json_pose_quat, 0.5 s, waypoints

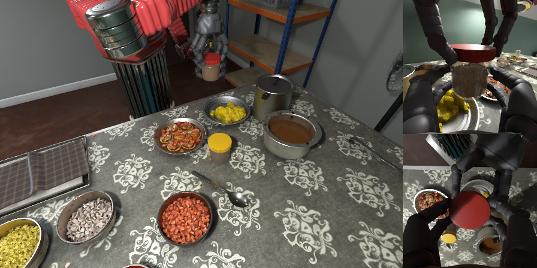R 428 -152 229, 0 0 -100, 68 74 0, 59, tips 19 -38 146, 18 37 147, -18 37 146, -18 -38 146. L 427 -147 177, 31 -95 0, -95 -31 0, 58, tips 18 37 146, 18 -37 146, -18 -37 146, -18 36 146. Camera 645 -842 545, -26 67 -70, 94 33 -4
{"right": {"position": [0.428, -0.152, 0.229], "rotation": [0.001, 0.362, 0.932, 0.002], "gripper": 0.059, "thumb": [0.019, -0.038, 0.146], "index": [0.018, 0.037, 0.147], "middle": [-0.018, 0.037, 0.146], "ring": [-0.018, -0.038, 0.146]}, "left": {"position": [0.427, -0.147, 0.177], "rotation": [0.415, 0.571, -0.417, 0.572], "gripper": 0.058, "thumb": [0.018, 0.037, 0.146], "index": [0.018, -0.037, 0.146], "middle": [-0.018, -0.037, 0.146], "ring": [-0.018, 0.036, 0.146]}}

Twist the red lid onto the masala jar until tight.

{"right": {"rotation": [0.001, 0.442, 0.897, 0.001], "gripper": 0.044, "thumb": [0.019, -0.002, 0.134], "index": [0.018, -0.011, 0.127], "middle": [-0.018, -0.012, 0.125], "ring": [-0.018, 0.012, 0.125]}, "left": {"rotation": [0.414, 0.572, -0.416, 0.573], "gripper": 0.044, "thumb": [0.018, 0.000, 0.133], "index": [0.018, 0.015, 0.124], "middle": [-0.018, 0.015, 0.123], "ring": [-0.018, -0.014, 0.124]}}
